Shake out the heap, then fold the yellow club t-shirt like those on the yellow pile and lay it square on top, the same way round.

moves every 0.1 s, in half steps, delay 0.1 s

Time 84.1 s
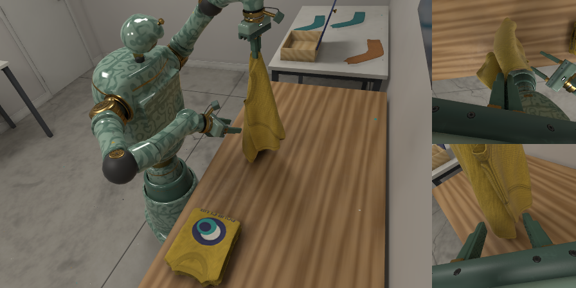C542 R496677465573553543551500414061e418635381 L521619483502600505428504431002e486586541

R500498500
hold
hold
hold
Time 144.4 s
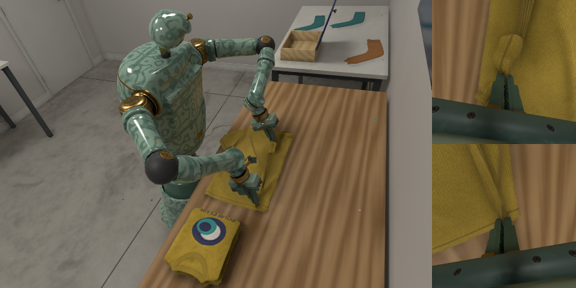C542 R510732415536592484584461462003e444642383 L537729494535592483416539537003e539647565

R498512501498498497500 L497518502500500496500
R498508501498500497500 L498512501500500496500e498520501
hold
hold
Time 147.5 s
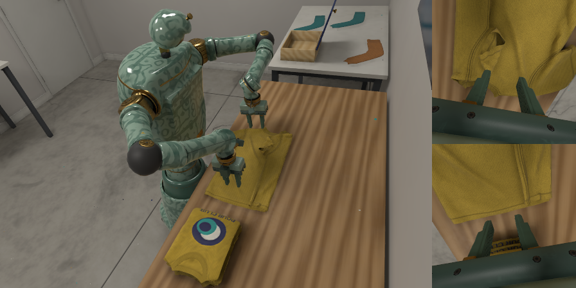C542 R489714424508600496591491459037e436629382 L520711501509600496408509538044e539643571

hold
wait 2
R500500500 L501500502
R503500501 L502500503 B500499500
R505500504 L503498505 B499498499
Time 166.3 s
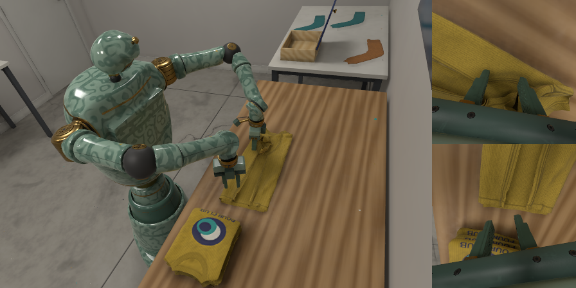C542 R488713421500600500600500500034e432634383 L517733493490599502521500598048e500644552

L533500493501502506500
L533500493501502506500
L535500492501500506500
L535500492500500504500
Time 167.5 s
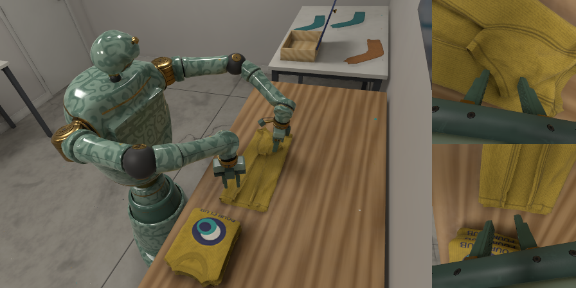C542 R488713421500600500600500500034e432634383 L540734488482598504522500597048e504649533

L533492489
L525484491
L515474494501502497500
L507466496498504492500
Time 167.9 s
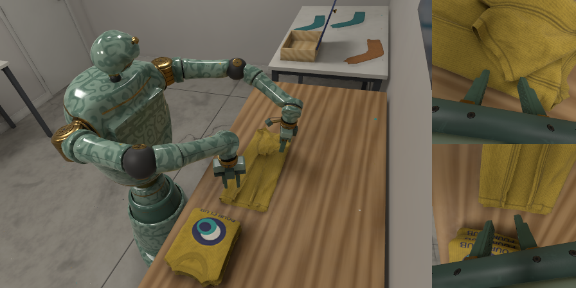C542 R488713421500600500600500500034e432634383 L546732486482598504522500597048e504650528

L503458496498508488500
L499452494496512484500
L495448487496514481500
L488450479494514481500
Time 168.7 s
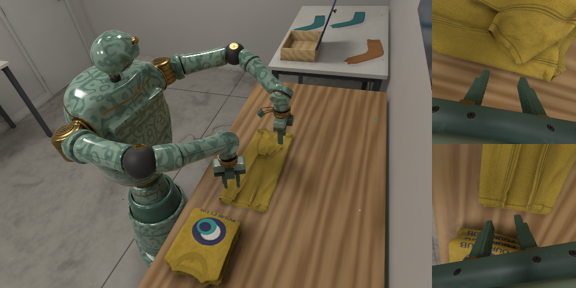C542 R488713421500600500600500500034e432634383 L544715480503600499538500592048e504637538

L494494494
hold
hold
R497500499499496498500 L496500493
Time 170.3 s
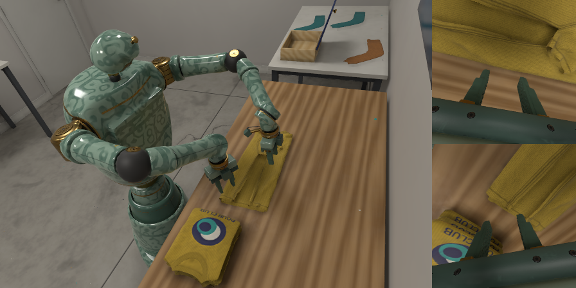C542 R483716422510600498586493551042e429632378 L530715451509600497541499591048e504637518

R489510501497470495500 L468508435499500498500
R491512500495470496500 L467510433501500497500
R492514502495468496500 L466514430503500496500
R490518503495468496500 L465516428503500496500
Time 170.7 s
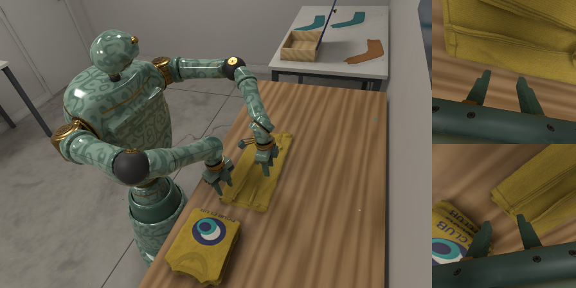C542 R481719422514599498570491571042e428632377 L522718435511599498541497591044e500640501

R489520501496470497500 L466520427503500496500
R492524502495470496500 L467526429503500496500
R496530500497470495500 L469530432503500496500
R497538502498476497500 L471540440503500496500
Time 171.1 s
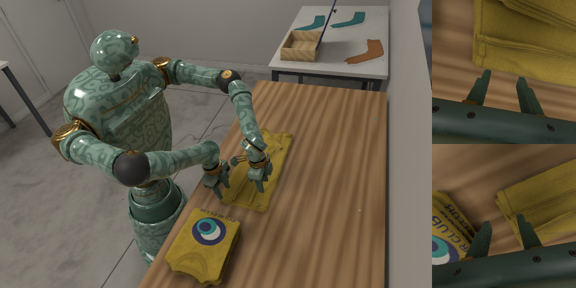C542 R479723422517598498554492584042e428633377 L516722422513599501541494591044e495644489

R497542502499484498500 L477550451503500496500
R497540502500490500500 L483546466
R500528500502494499500 L491534480
R498514501 L497518490
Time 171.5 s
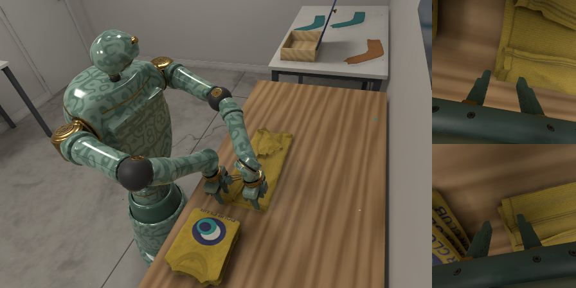C542 R479733423519598501541492591042e428640377 L511732410514599503540492591044e483654474

L498506497500500500500
hold
hold
R505506509 L504506507
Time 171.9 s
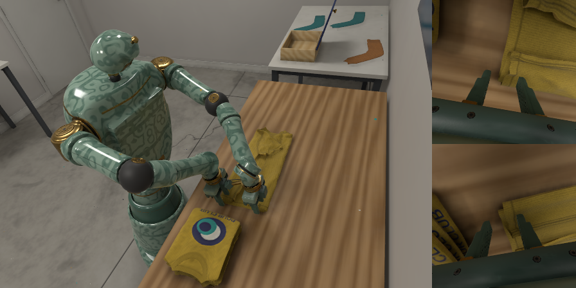C542 R479734423519598501540491591042e428640377 L510734409514599503540492591044e482655473

R510514517 L507514512
R508516514 L506518510
R504514507 L501516506
R500512500 L498512501
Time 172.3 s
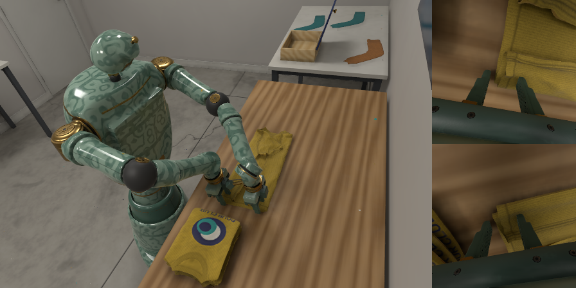C542 R480736425519598501540491591042e430642379 L512736411514599503540492591044e483657474

R497508499 L500508500
R498504501 L500504500
hold
hold
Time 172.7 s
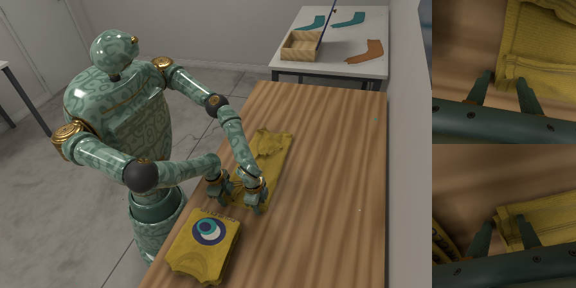C542 R480738425519598501541491591043e430643379 L512738411514599503540492591044e482658474

R500502504502498499491 L500502504503500498491
R502504508505498497483 L502502508505500497482
R502504508505500497500 L503502510507500496500
R502502508505500497491 L503502510507500496492
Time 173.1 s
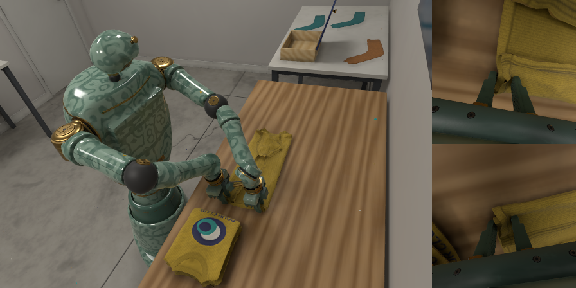C542 R480738426521598503540489591026e430644379 L512738412516599505540489591026e481658473

R504504511508498498500 L503502510508498498500
R503502510510498497493 L505502509508498498491
R503502510 L505502509505500497500
R503502510503500498495 L505502509503500498495
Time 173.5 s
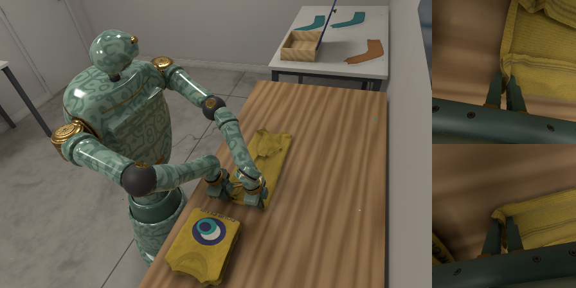C542 R481738427523597509539483591010e429645377 L513738414518598510539483590009e479659471

R504502511502500499495 L504500511502500499495
R503502510 L503500510
hold
L502500503
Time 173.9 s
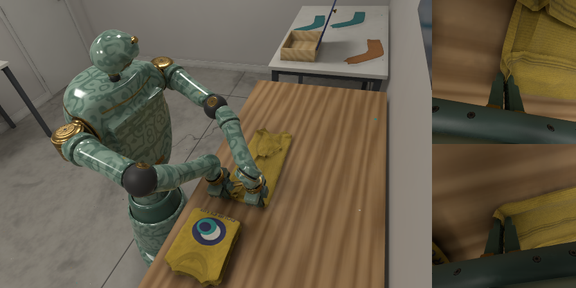C542 R482738429523597510539482590004e429646378 L513738415518598511539482590004e481658473

R501502502500500500490 L501500502500500500490
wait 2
R498502501
R498500501 L500500500
R498492501498500501500 L500492500
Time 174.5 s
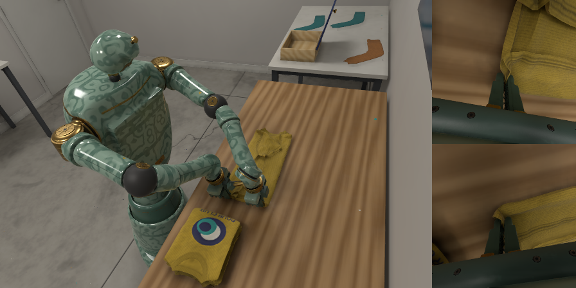C542 R482738429523597510539481590004e429646378 L514738416518598512539482590004e481658473

R499484503 L500482500498500501500
R500470504497500502500 L501468502497500502500
R502458503495500503500 L502456503495500503500
R503450505492502502500 L504448507492500502500
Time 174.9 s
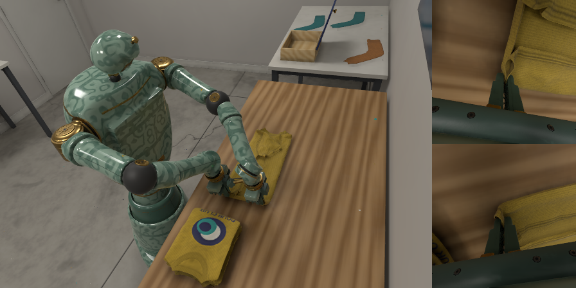C542 R482732430522597508539484591004e430641378 L514732416517598509539484591004e485653476

R502450508490502503500 L502450508491500505500
R504450511490502506500 L503448510490500506500
R505450513488500507500 L507450512488502507500
R508452514487502505500 L508452514488502507500
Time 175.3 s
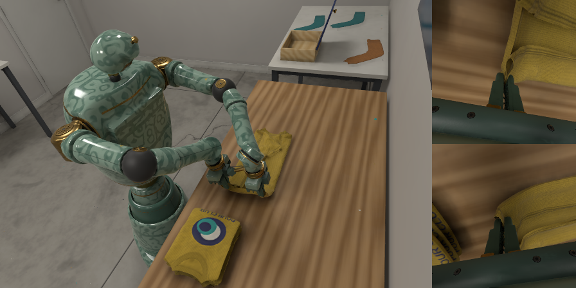C542 R483721432519598500540492591004e432633383 L515722418514599502540492591004e492645484

R509458516489502504500 L508458514490500508500
R507468512491500505500 L507468512492500507500
R505478509495500503500 L505478509493500504500
R503488505 L501488506
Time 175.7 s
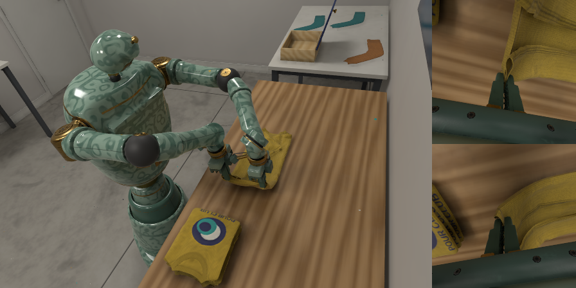C542 R485714434516599494541499591004e434627389 L517715420510599496541500591004e496641491

hold
hold
R498500501498500501500 L499500498
hold
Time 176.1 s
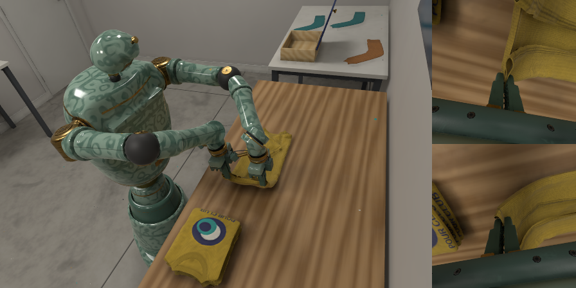C542 R485714434516599493541500591004e434627389 L517714421510599496541500591004e496640492

hold
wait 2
B500503500
B499509500
B498517500
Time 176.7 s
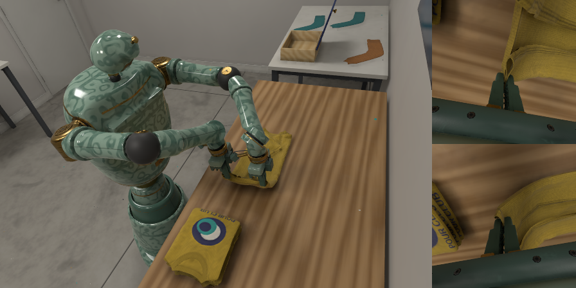C542 R485714435515599493541500591004e434627390 L517714421510599496541500591004e496640492

B497525500
R499498503 B496533500
B495539500
B495545500
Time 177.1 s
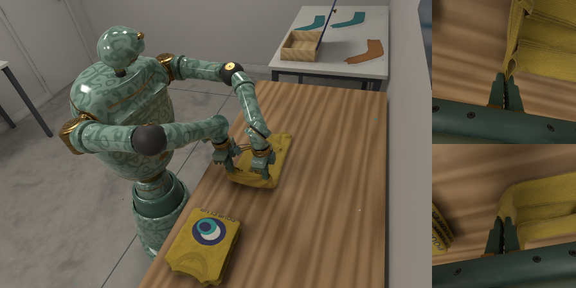C542 R489714444515599493541500591004e438627399 L521714430510599496541500591004e500640501

B495550500
B494554499
B493556499
B493558500
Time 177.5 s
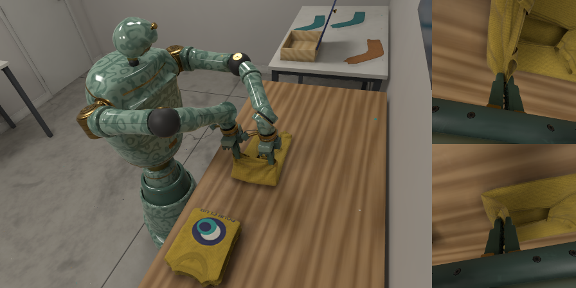C542 R498714463515599493541500591004e447627418 L529714449510599496541500591004e509640520

B494557500
B494557500
B494553500
B494549500
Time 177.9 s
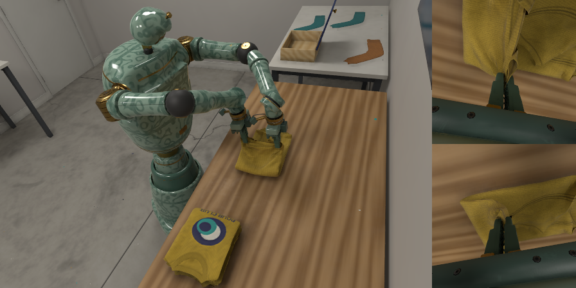C542 R508714486515599493541500591004e457627441 L540714472510599496541500591004e519640543

B495545500
B495539500
B496532500
B497525500
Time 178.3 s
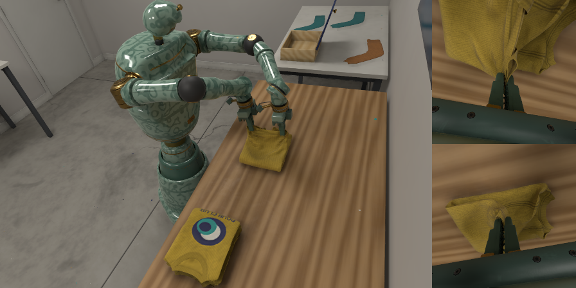C542 R516714505515599493541500591004e466627462 L548714491510599495541500591004e528640564

B498517500
B499509500
hold
hold
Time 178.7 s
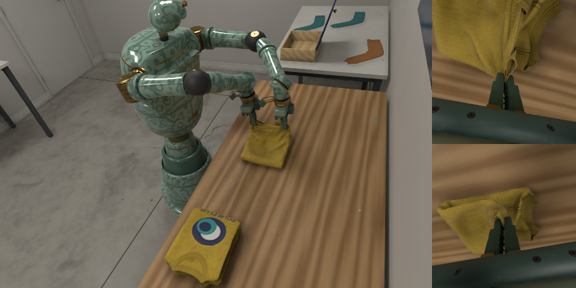C542 R519714511515599493541500591004e468627466 L551714497510599495541500591004e530640568

hold
hold
hold
hold
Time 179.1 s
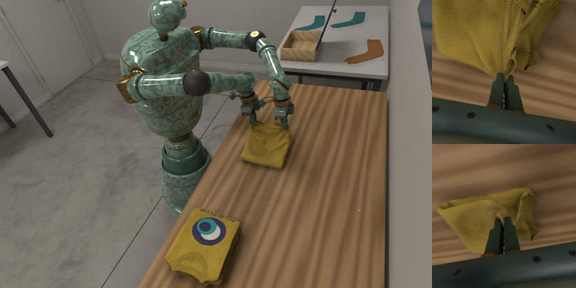C542 R519714511515599493541500591004e468627466 L551714497510599496541500591004e530640568

R502504503498500501500 L500504504498500501500
R506508510497500502500 L504508511497500502500
R508516518493500504500 L508518518493500504500
R512524521491502505500 L513524523491500505500
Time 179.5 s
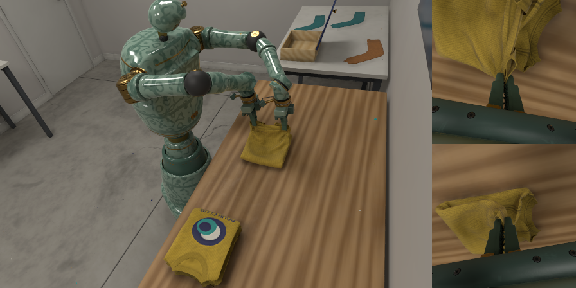C542 R519715512515599492541501591004e469628468 L551715498509599495541501591004e531641569

R513530523489502504500 L512530525490500508500
R513532523489500504500 L511532524490502508500
R510534522490500503500 L510536522490502506500
R509536520492500502500e514540538 L509536520490500503500
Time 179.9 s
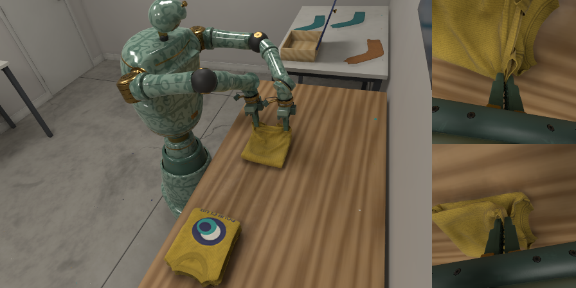C542 R522721516511598485541510591004e474632478 L554721503504599488541509591004e534646577

R507538517493500504500e510548531 L507538517492500502500
R506534515493500504500e506544527 L508536514492500502500
R503526510494500501500e504536519 L506528510
R501520506496500500500e501528511 L502518508497500502500
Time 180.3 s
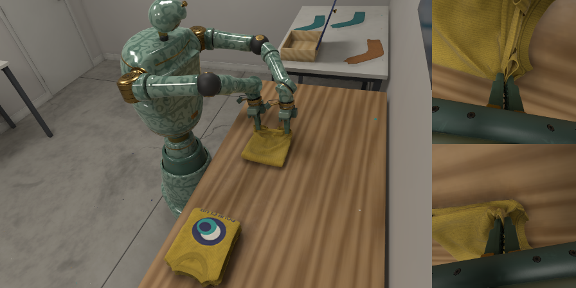C542 R524729520507598480541516590004e476641485 L556730506502598482541516590004e535652582

L499508503
hold
hold
R498500501
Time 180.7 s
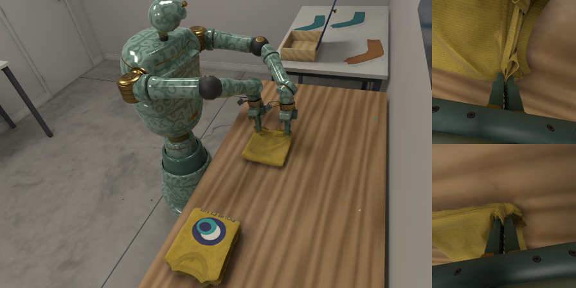C542 R524732521507597478541517590004e476645486 L556732507501598481541517590004e535653583

hold
hold
R498500501 L497498499
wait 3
R500506500502500499500 L498504501502500499500
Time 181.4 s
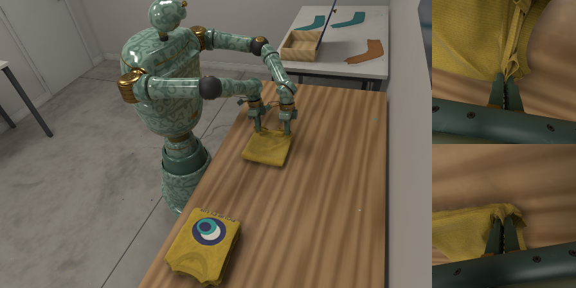C542 R524732521507597478541517590004e476645487 L556732507501598481541517590004e535653583

R500510500503500498516 L498510501503500498516
R502508503510500497500 L500508504509500495500
R505502509513500495531 L502502508513498495520
R504500511512498493500 L504498511513498495500
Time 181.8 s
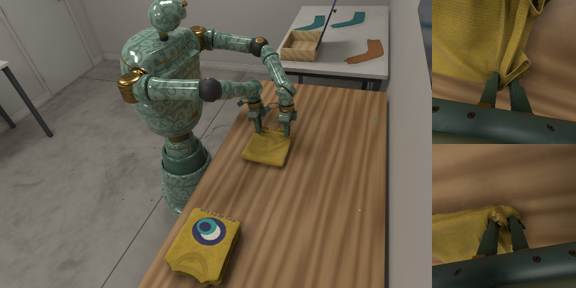C542 R525734522510598484542511590040e476647484 L556734508504599487541511591040e534653580

R503500514510498494512 L503500514510500494512
R504502516 L504502516
R505504513 L505504513
R504508507495500503500 L505510509495500503500
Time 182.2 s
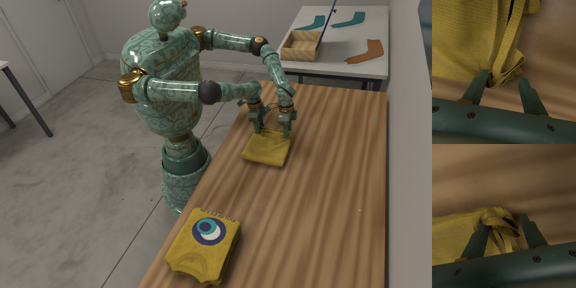C542 R526734524512599489541505591052e475648483 L557734510506599491541506591052e534652580

R501512502489502504500 L502514503491500505500
R501514502487502505500 L501516502490500506500
R500512500489500504500e502518529 L498514501487500505500
R498508501
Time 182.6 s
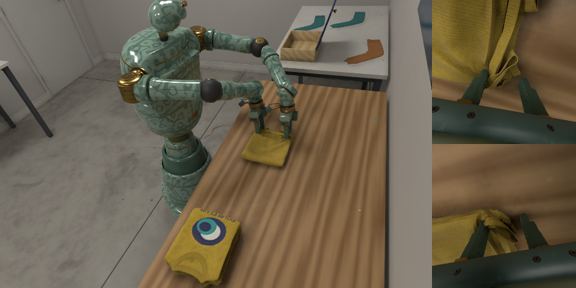C542 R526737525509598481542514590052e476650489 L557737511502599485541513590052e535655583

R498502501498500501500
L499500498
hold
hold
hold
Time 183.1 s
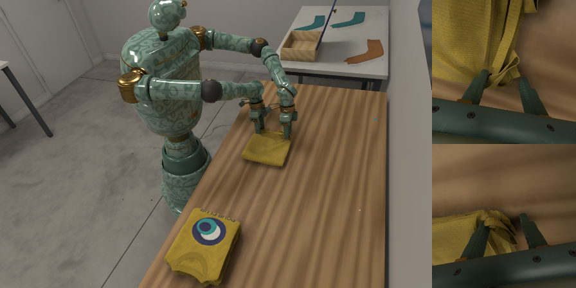C542 R526737525508598480541515590052e476651491 L557738511502598482541516590052e535656585

hold
R497504495497500502490 L498500497497500502491
R495504491492500502480e499508503 L496500493493500504480
R493504488490502503500e499512503 L495500491493500504500
R494502490491502505490e498512505 L494500490492502502490
R492502486493500504500 L495498487492502502500
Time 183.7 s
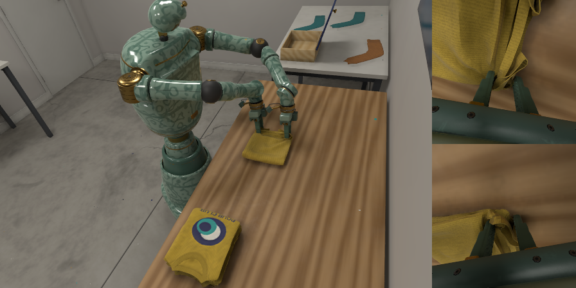C542 R526738524507597476541520589033e476652491 L557738510500598479540520589032e535657586

R493500488495500503490 L494500490495500503490
R495500487497500502490 L494498490
R495500487500500500493 L494498490500500500494
R494500490502500499493 L497498490502500499494
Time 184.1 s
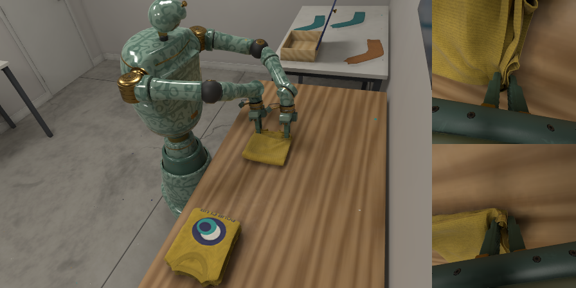C542 R525737521504596472541524588014e476653491 L556737508498597475541524588013e535658586

R496502493503500498500 L496502493503500498500
R498502497503500498500 L498502497503500498500
R497502499504500500500 L500502500503500498500
hold
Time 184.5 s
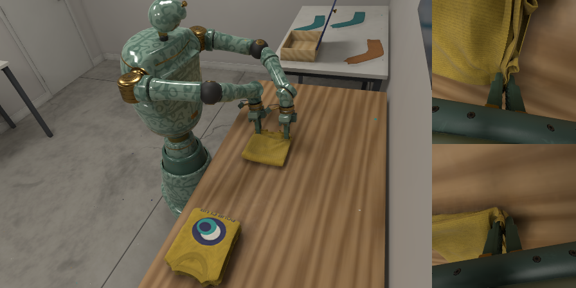C542 R524737520506596473541522588007e476652488 L555737506499597476541522589007e535657584

R499504498
hold
hold
R498494497502500499500 L499492498502500499500
R497482495 L498480497
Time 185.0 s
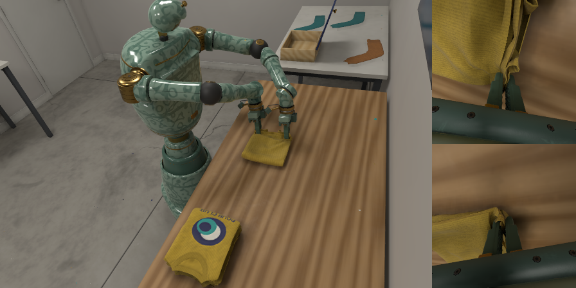C542 R524737520506597475541521589007e476651487 L555737506499597477541521589007e535657583

R496466493502500499500 L496464493503500498500
R493452492503500498500e497472470 L495450491
R491444489506500499500 L493444488503500498500
R492442486506500499500 L494442485506498499500
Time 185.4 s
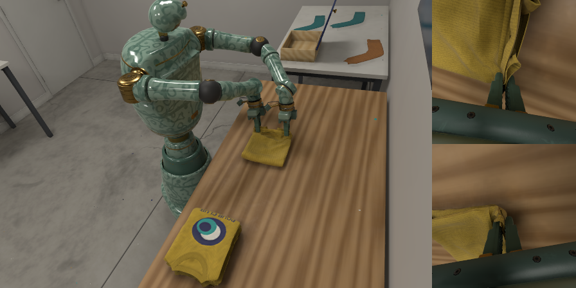C542 R523730519507597476541519589007e475647483 L555730505500598479541519589006e535653583

R491442484506500499500 L492440482506500499500
R490444483506500499500 L489442481506500499500
R488444479505500497500 L487442480507500496500
R488444479507500496500 L488444479507500496500
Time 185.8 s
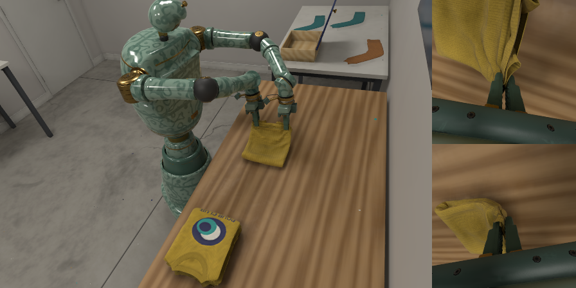C542 R522718515509598481541514590007e473639475 L553718501502599483541515590006e535645579

R487444477508500498500 L487444477507500496500
R487446480508500498500 L487446477508500498500
R487446480508500498500 L486444478510500497500
R485446481510500497500 L485444481510498497500
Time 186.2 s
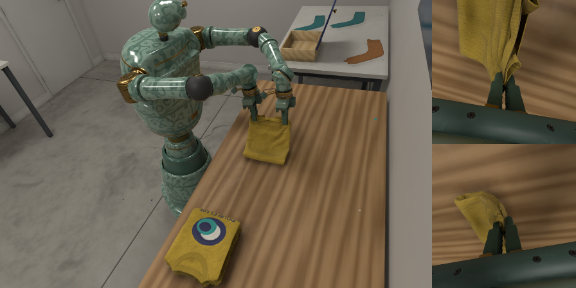C542 R519706511512598486541508591007e469631465 L551706497505599489541509591006e532637573

R483446482510500497500 L483444482509498495500
R481446486510498497500 L480444484510500494500
R480446488511498496500e468484458 L479446487511500496500
R476446490511500496500e465486458 L476446490511500496500
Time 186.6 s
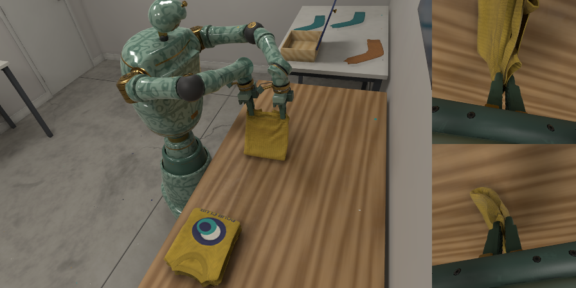C542 R516694507514599493541500591007e462625457 L547694493508600496541500591006e528629566

R476446493511500496500 L476444493511500496500
R474444498511500496500 L473444497510500494500
R469446501510500497500 L469446501509500495500
R466448505508500498500 L465448503510500497500
